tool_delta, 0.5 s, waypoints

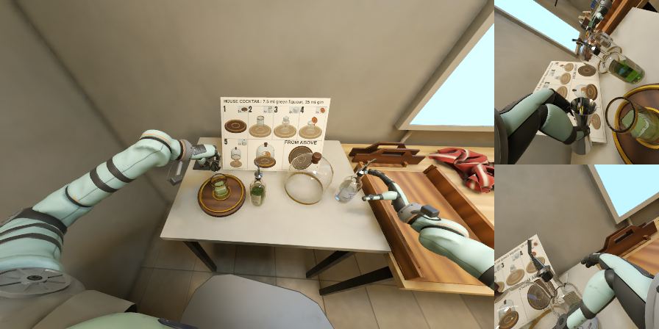R 381 452 316, -81 19 55, 56 0 83, 81, tips 13 -25 94, 18 102 96, 3 105 95. L -125 415 387, 8 94 33, -87 23 -43, 7, tips 14 -26 104, 13 -52 105, 6 -38 53. Base. Head 13 43. Camera 566, -1 74 67, 100 2 0

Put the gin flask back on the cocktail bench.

R613493491508472492500t500509505i500493505m500490507 L458478510492563487493t499487496i502513496m500500501 B500500500 E500500
